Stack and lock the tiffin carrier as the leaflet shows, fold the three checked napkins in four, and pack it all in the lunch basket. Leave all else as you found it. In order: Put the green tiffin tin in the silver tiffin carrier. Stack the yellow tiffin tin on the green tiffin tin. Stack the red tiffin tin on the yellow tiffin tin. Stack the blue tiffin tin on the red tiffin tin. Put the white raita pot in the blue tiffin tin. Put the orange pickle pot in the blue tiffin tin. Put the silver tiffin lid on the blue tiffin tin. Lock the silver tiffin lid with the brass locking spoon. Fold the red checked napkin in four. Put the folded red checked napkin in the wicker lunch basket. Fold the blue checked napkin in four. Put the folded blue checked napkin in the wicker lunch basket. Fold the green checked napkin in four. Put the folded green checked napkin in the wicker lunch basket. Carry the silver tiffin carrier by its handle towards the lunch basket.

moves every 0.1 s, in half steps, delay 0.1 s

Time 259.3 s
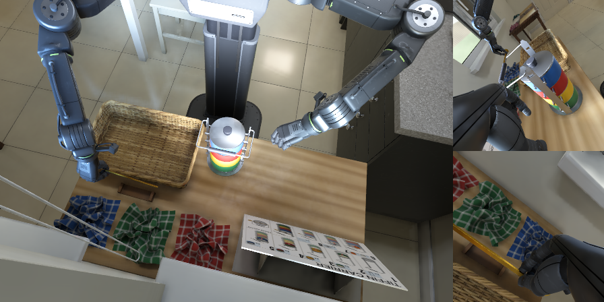C565 R417719336515591539467542416000t513535604i520544606m505543605r491536547l482535543e401639407 L551706356500600500599500513025t513487605i513434605m506463562r492466556l482467550e624634404

R500448503e501456498 Le490466481
R499450504e500458500 Le490470484
R500454503e503460497 Le487466481
R500460503e505460497 Le487466481
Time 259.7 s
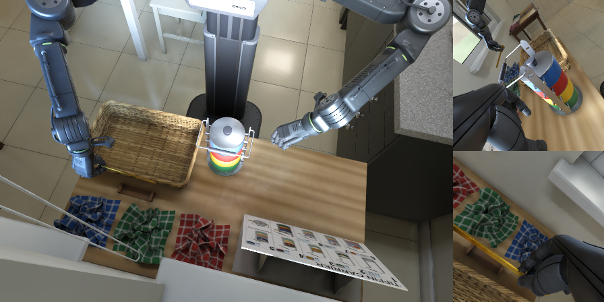C565 R417710336515591539467542416000t513534604i521543606m505543605r491536547l482535543e401631407 L551706356500600500599500513025t513487605i513434605m506463562r492466556l482467550e623627401

R500466503e505466497 Le489470483
R500474503e504474498 L499498502
R499484504e503488497
Re503494497
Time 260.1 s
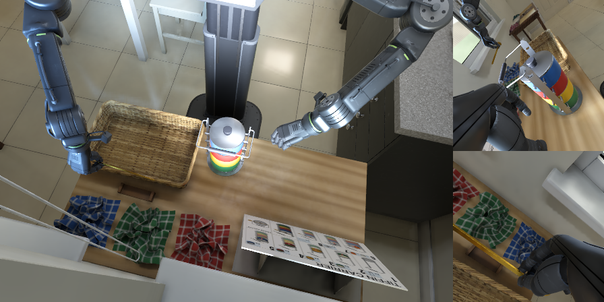C565 R417704336515591539467542416000t513534604i521543606m505543605r491536547l482535543e401624407 L551706356500600500599500513025t513487605i513434605m506463562r492466556l482467550e621622399

L500496503
R499496502
hold
hold
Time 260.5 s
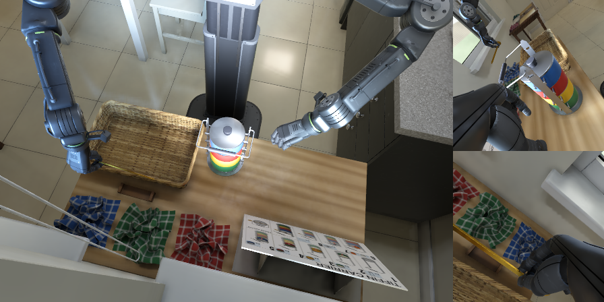C565 R417703336515591539467542416000t513534604i521543606m505543605r491536547l482535543e401623407 L551705356500600500599500513025t513487605i513434605m506463562r492466556l482467550e621621399

hold
R500498503 L499498504
L499498507 B502500500
L500498513 B504501500
L500500516 B507501500
